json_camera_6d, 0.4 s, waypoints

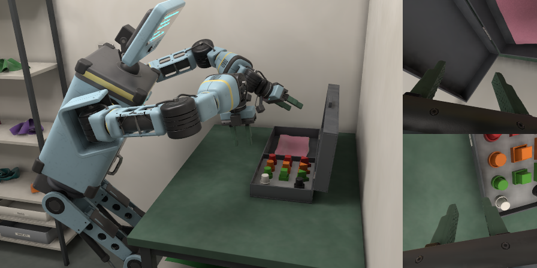R 143 27 1426, 20 92 35, 93 -7 -35, 37. L 356 -107 1600, 85 44 30, -34 2 94, 72. Base. Camera 718, -5 -93 -37
{"right": {"position": [0.143, 0.027, 1.426], "rotation": [0.298, -0.398, 0.868, 0.934, -0.066, -0.351], "gripper": 0.037}, "left": {"position": [0.356, -0.107, 1.600], "rotation": [-0.406, 0.898, -0.170, -0.341, 0.024, 0.940], "gripper": 0.072}, "base": [0.000, 0.000, 0.000]}

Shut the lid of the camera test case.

{"right": {"position": [0.103, 0.036, 1.382], "rotation": [0.305, -0.384, 0.872, 0.941, -0.021, -0.339], "gripper": 0.037}, "left": {"position": [0.364, -0.116, 1.556], "rotation": [-0.352, 0.935, 0.043, -0.119, -0.090, 0.989], "gripper": 0.083}, "base": [0.000, 0.000, 0.000]}
